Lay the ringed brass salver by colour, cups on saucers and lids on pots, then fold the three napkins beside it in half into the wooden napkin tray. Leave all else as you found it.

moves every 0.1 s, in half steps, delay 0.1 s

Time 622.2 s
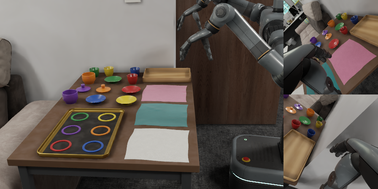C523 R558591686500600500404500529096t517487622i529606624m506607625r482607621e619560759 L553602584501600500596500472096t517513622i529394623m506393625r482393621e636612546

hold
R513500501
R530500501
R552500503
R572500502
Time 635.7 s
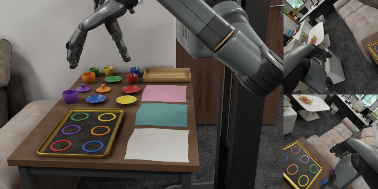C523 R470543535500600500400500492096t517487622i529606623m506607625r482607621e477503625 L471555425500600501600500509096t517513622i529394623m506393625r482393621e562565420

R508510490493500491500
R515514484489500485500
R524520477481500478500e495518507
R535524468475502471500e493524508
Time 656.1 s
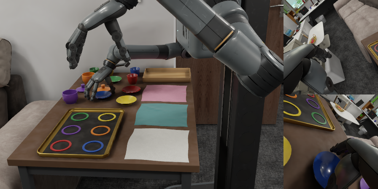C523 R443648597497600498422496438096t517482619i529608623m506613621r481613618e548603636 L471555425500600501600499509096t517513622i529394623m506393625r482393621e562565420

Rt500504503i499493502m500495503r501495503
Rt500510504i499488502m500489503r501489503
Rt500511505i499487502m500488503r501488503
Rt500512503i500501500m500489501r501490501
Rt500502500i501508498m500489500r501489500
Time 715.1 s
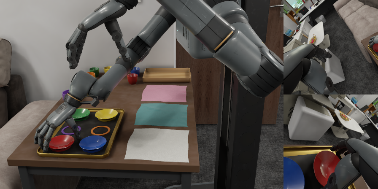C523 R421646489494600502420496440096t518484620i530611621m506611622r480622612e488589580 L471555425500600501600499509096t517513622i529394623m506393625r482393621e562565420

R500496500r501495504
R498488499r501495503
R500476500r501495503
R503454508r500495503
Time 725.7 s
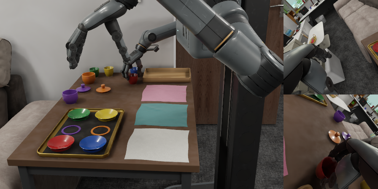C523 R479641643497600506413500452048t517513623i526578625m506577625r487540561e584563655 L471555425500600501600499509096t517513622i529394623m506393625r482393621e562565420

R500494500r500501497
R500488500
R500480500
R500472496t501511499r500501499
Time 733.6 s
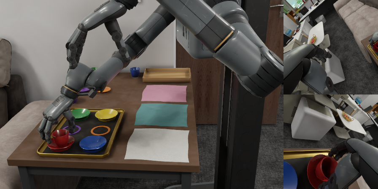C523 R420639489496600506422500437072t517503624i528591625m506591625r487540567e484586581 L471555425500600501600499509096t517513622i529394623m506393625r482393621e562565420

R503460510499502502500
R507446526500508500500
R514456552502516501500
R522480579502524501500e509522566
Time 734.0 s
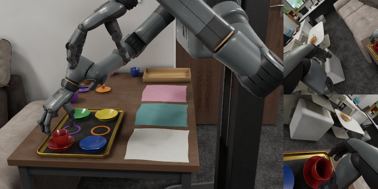C523 R421631492496600506421500439072t517503624i528591625m506591625r487540567e483586584 L471555425500600501600499509096t517513622i529394623m506393625r482393621e562565420

R526498595503528499500e513524578
R526502600503530499500e520524576
R526504600503530499500
R528504600504530500500
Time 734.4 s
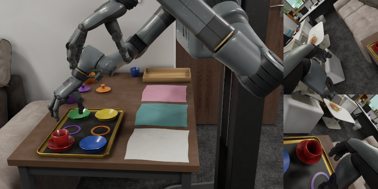C523 R426628510496600507410500456072t517503624i528591625m506591625r487540567e486591600 L471555425501600501600499509096t517513622i529394623m506393625r482393621e562565420

R528502600504530500500
R526502600503530499500
R526504600503530499500e539512560
R528504600504530500500e541508560
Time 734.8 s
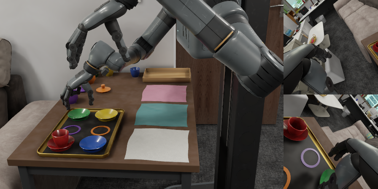C523 R432629532498600509403500477072t517503624i528591625m506591625r487540567e495596614 L471555425500600501600499509096t517513622i529394623m506393625r482393621e562565420

R526502600504530500500e545506556
R526504600504530500500e548506554
R526504600503530499500e549502553
R528504600503532499500e551498551
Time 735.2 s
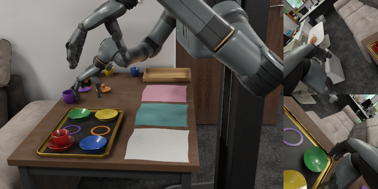C523 R437629554500599511400500499072t517503624i528591625m506591625r487540567e505598627 L471555425500600501600499509096t517513622i529394623m506393625r482393621e562565420

R528502600504532500500e552494550
R529502599504530501500e553492548
R532502597503522499500
R534502596503512499500
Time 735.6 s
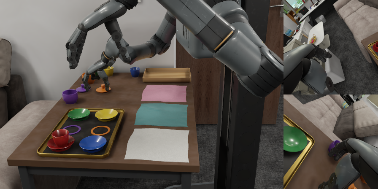C523 R444629576502599512403499522072t517503624i528591625m506591625r487540567e516596639 L471555425500600501600499509096t517513622i529394623m506393625r482393621e562565420

R534502596503506499500
R537502595e570450565
R539502594503502497500
R538500591
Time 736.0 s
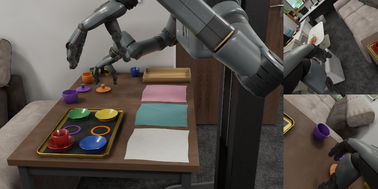C523 R451630597504599513404500528072t517503624i528591625m506591625r487540567e532589653 L471555425500600501600499509096t517513622i529394623m506393625r482393621e562565420

R539500594503500499500
R539502596504500500500e576420542
R537502593504502500500e570422531
R539502594503502497500
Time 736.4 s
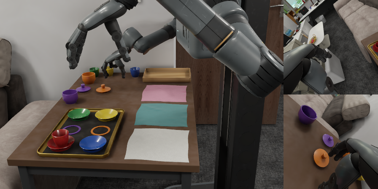C523 R460630618505599515404501529072t517503624i528591625m506591625r487540567e549573663 L471555425500600501600499509096t517513622i529394623m506393625r482393621e562565420

R539502594
R539500594503502499500
R539500594
R540502597503502499500e563456485
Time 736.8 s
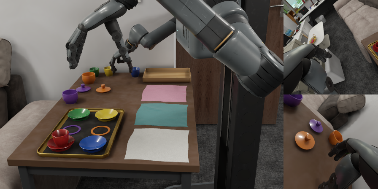C523 R468630638507598516404502530072t517503624i528591625m506591625r487540567e565559666 L471555425500600501600499509096t517513622i529394623m506393625r482393621e562565420

R539502596503502497500e562476478
R537502593e565512463
R537502589503502499500e561528457
R533500577504502500500e547530460
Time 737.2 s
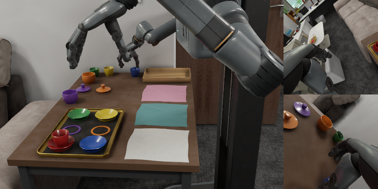C523 R476630659508598517405503530072t517503624i528591625m506591625r487540567e580554660 L471555425500600501600499509096t517513622i529394623m506393625r482393621e562565420

R523508552e530536466
R511522528e514542473
R502520511e504534482
R499510502501500498500e503516493
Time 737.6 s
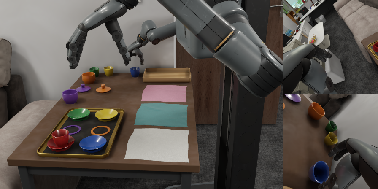C523 R481632671509598518405503531072t517503624i528591625m506591625r487540567e587562653 L471555425500600501600500509096t517513622i529394623m506393625r482393621e562565420

hold
hold
R500500500
R500504500
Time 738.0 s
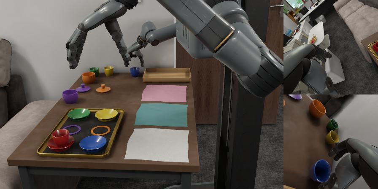C523 R481634671509598518405503531072t517503624i528591625m506591625r487540567e587564652 L471555425500600501600500509096t517513622i529394623m506393625r482393621e562565420

R500512500
R500520500
R501524498
R501522498
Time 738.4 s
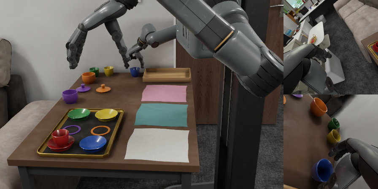C523 R481637671509598518405503531072t517503624i528591625m506591625r487540567e587565652 L471555425500600501600499509096t517513622i529394623m506393625r482393621e562565420

R500518500
R500514500
R500510500
R500506500
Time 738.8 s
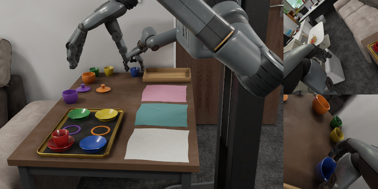C523 R482641671509598518405503531072t517503624i528591625m506591625r487540567e586568651 L471555425500600501600499509096t517513622i529394623m506393625r482393621e562565420

hold
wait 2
Rt500506500i499494500m500494500
Rt500511500i499489500m500489500
Rt500512500i499488500m500488500
